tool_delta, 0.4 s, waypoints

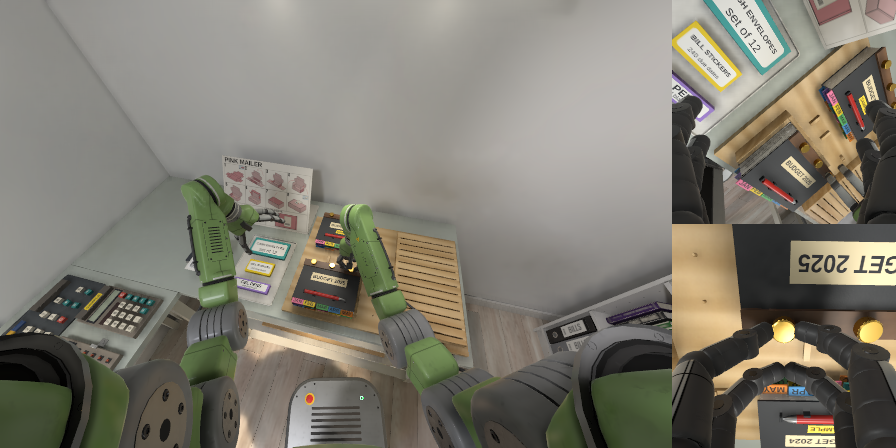R 59 722 403, 0 100 0, -98 1 20, 14, tips 18 -15 146, 18 16 146, -18 6 143, -18 -7 143. L -246 605 456, 28 93 25, 71 -37 60, 126, tips 18 74 147, 18 -74 147, -18 -74 147, -18 74 147. Base. Camera 840, 0 77 63, 100 0 0

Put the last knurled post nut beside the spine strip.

R508486500500501608486t500509497i500487495m500497499r500503499 L500500500 B500500500
